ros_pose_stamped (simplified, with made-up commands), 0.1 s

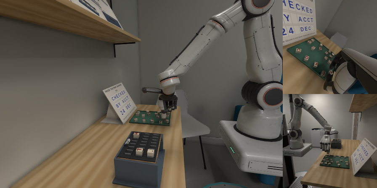R 486 -95 43, 1 -6 -100, 8 -100 6, 10, tips 24 44 155, 25 89 156, 9 62 105, -14 57 94, -30 56 84. Base. Camera 418 679 379, 24 -94 -24, -97 -24 -3
pose: {position: {x: 0.4857, y: -0.0952, z: 0.0435}, orientation: {x: 0.999, y: 0.040, z: 0.005, w: 0.029}}
gripper: {position: 0.0098}
thumb: {thumb_x: 0.0244, thumb_y: 0.0445, thumb_z: 0.1549}
index: {index_x: 0.0249, index_y: 0.0892, index_z: 0.1562}
middle: {middle_x: 0.0087, middle_y: 0.0619, middle_z: 0.1054}
ring: {ring_x: -0.0141, ring_y: 0.0571, ring_z: 0.0939}
little: {little_x: -0.0299, little_y: 0.0556, little_z: 0.0842}
base: {forward: 0.0000, left: 0.0000, turn_left: 0.000}

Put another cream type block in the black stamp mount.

pose: {position: {x: 0.4921, y: -0.0940, z: 0.0350}, orientation: {x: 0.999, y: 0.036, z: 0.005, w: 0.029}}
thumb: {thumb_x: 0.0243, thumb_y: 0.0444, thumb_z: 0.1557}
index: {index_x: 0.0248, index_y: 0.0889, index_z: 0.1560}
middle: {middle_x: 0.0083, middle_y: 0.0624, middle_z: 0.1052}
ring: {ring_x: -0.0141, ring_y: 0.0570, ring_z: 0.0940}
little: {little_x: -0.0301, little_y: 0.0560, little_z: 0.0834}
base: {forward: 0.0002, left: 0.0000, turn_left: 0.000}
